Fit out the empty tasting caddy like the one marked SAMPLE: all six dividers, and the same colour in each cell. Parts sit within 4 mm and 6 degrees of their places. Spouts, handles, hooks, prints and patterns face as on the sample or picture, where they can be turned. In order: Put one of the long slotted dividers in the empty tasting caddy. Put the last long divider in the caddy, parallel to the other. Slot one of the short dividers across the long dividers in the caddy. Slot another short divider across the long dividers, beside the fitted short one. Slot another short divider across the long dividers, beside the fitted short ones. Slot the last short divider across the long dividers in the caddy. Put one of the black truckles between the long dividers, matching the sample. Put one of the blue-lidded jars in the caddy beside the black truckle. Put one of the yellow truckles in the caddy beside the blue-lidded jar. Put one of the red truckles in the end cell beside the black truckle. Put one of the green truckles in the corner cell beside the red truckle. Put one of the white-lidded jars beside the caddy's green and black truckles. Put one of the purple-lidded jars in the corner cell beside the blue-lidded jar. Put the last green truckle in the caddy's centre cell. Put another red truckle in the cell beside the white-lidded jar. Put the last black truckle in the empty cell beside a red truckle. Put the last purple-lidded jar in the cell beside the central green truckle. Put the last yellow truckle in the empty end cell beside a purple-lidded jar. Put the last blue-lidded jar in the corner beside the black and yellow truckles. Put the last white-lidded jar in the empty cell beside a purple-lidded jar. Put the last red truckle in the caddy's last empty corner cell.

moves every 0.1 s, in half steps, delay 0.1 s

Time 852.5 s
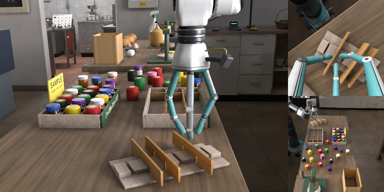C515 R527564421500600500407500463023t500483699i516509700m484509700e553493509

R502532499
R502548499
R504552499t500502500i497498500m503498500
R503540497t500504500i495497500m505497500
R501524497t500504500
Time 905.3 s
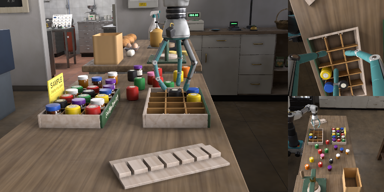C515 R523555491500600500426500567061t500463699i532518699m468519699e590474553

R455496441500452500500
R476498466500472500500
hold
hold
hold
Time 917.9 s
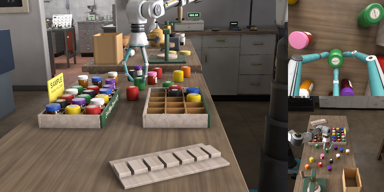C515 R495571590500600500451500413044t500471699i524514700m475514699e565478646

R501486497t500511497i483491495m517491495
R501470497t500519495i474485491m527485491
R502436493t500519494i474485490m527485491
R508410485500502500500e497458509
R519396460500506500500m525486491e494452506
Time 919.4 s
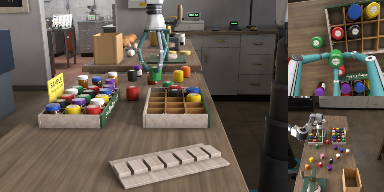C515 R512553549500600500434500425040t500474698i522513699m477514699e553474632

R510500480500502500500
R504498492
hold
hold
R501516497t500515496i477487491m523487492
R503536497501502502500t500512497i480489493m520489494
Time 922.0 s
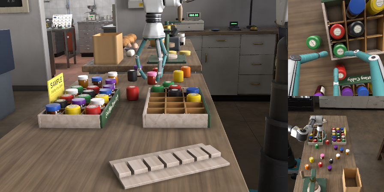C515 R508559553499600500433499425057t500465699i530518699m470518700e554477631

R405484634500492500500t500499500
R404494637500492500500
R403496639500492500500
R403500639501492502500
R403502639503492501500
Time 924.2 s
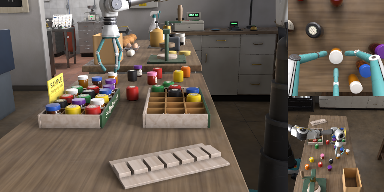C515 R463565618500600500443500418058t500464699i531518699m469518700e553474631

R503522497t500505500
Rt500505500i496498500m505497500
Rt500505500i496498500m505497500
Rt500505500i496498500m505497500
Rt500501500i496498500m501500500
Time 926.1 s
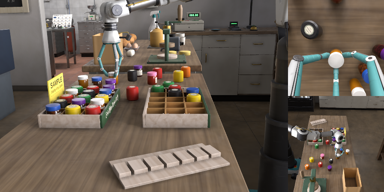C515 R463571618500600500443500418038t500474699i522513699m478513699e553477630

R506442492500496500500
R511406484500490500500e505452528
R526390458500476500500
R546396422502454499500
R564422388502434499500
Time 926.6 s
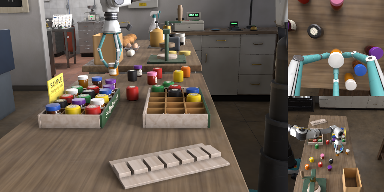C515 R465557615499600500450500414038t500474699i522513699m478513699e554471634

R577452363502420499500
R585476350499412498500e505490509
R590488344499408498500e497494497
R591494342499406498500e489496485
R591498342499406498500e483502474
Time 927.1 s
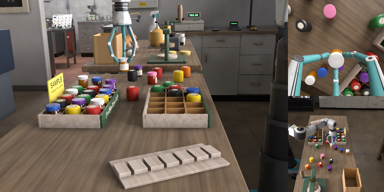C515 R480549588499600501503501400038t500474699i522513699m478513699e556466639

R591500342499406498500e478504465
R591500342499406498500e476506458
R591502342499406498500e469506445
R591504342500406500500e466506435
R587508349500410500500
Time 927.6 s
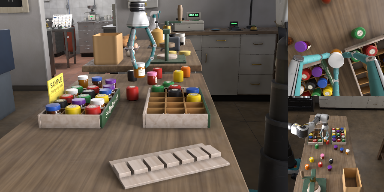C515 R497550557500600500563501422038t500474699i522513699m478513699e552467631

R580510360499416498500
R567510383499430498500
R551508412499448498500
R534504443498466501500
Ri475484490m527485490
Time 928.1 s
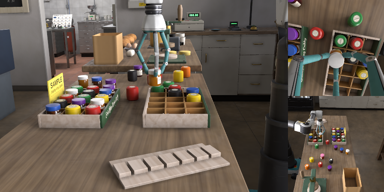C515 R511552533500600501593500462038t500474699i522513699m478513699e546468617

hold
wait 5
R501498497
hold
hold
R501516496502500499500t500516496i478486492m523487492
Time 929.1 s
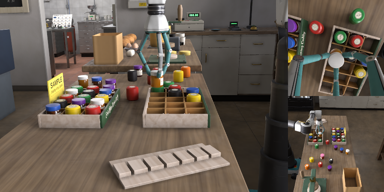C515 R512553530500600499594500467038t500474699i523513699m478513699e545469616

R501536496t500514497i481488493m520488493
R501564496t500512497i483489494m518490494
R501580496t500511498i484490495m517490495
R503576497i485491495m516491495
R501560497t500508498i489494496m511493496
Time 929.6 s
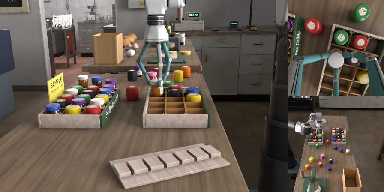C515 R512563530500600500594500467039t500473699i523513699m478513699e545474614

R504536499t500503499i496498499m504498499
R501518497t500500499i500501500m500501500
Rt500499500i501500500m499501500
Rt500498500i501501500m499501500
Rt500498500i502501500m498501500
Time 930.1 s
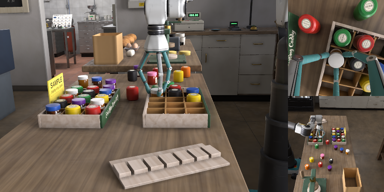C515 R512569530500600500594500467043t500472699i525514699m477514700e546478613

Rt500496500i503502500m497502500
Rt500498500m496502500
hold
R502496499t500499500
R502482499e496484501
R501466502502502499500
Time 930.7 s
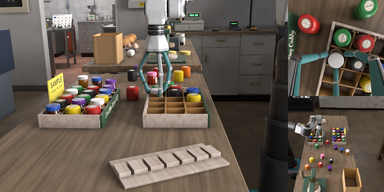C515 R512569530500600500594500467051t500468699i528516699m472516700e546478613

R497444518502510499500
R495432544500522500500t500497500i503502500m497501500
R488436586500544500500m497502500
R482454624500562500500
R478474652500576500500i501501500
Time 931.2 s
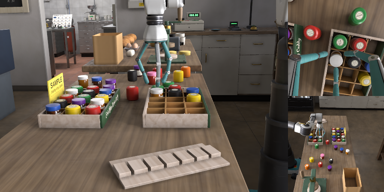C515 R511560536500600500591500458056t500465699i530517699m470517700e547472619

R476486666500582500500m499500500e564490618
R476494670500584500500e568488612
R474496671500584500500
R474496671500584500500
R474498673502584499500
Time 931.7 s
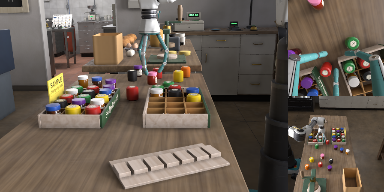C515 R506557568500600500556500417058t500465699i531518699m469518700e559470642

R474498673502584499500
R474500673502586499500
R474500671500586500500e563494557
R474502673500586500500e556490549
R474502673500584500500
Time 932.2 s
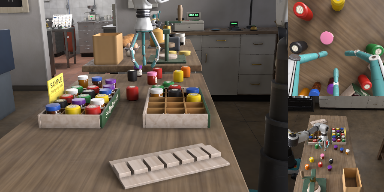C515 R500557603501600500500500400058t500465699i531518699m469518700e573469656

R474502673503584501500
R474506673502584499500
R476508670502584499500
R477512661502578499500e513502508
R480512643503570501500e505502503
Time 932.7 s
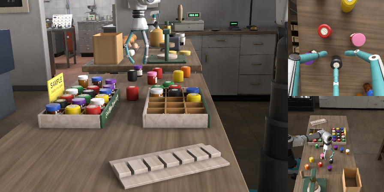C515 R495558637501600499445500416058t500465699i531518699m469518700e581469663

R486512610503556501500
R490508577503540501500
R495504542
R497500518501510502500
R501498504
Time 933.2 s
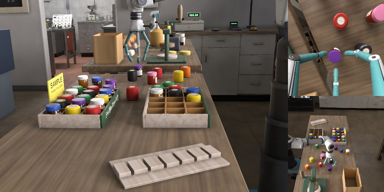C515 R491561659501600499419500442058t500465699i531518699m469518700e582469663

hold
hold
hold
R503514495502500499500
R503530495
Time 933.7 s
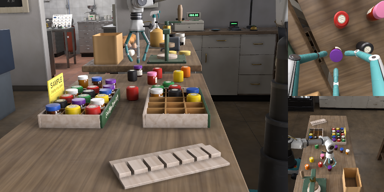C515 R491561660500600499418500443058t500465699i531518699m469518700e582469663

R503546495
R503550495t500502500i498499500m503499500
R503538495t500504500i496498500m505497500
R503522497
Rt500504500i496498500m505497500
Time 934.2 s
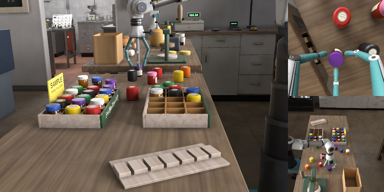C515 R491569659501600500418500443054t500467699i529517699m471517700e581473662

R501500497t500504500i496498500m505497500
Rt500504500i496497500m505497500
Rt500504501i496497500m501500500
Rt500499500i496498500
Rt500506498i491495497m510494497
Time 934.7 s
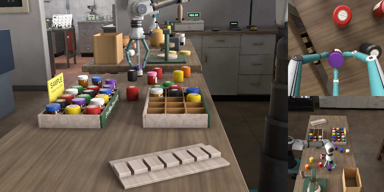C515 R491571659500600500418500443043t500472699i524514700m477514700e581473661

R501494497t500514496i482490494m521487493
R501482497t500521494i474485490m528484490
R503462497
R506426487503498501500e509468514
R515398474502494499500e514456518
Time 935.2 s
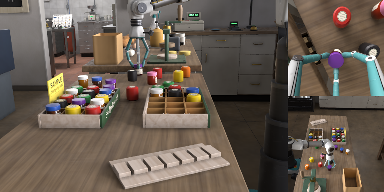C515 R491568659500600500418500443039t500474698i522512699m478513699e581473662

R529390440500484500500m526484490e527456525
R545402405500474500500e531462525
R559434373500464500500e530476522
R570464355500458500500e524490515
R575484343499454498500e513496508
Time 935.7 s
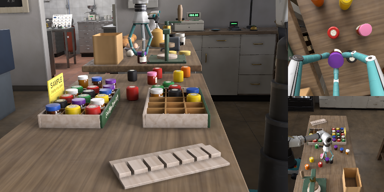C515 R498550644499600501427500432039t500474698i522512699m478513699e586465667

R576494340499454498500
R577496338499454498500
R577496338499454498500
R577498338497454499500
R577498338497452499500
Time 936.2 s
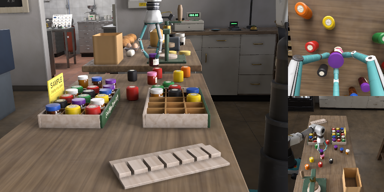C515 R512549613500600501452501412039t500474698i522512699m478513699e586465667

R577498338498454501500e456512468
R577498338500454500500e444514457
R575500338500454500500e438514451
R575502338499454498500i474487491e429518439
R576504340499454498500e424518428
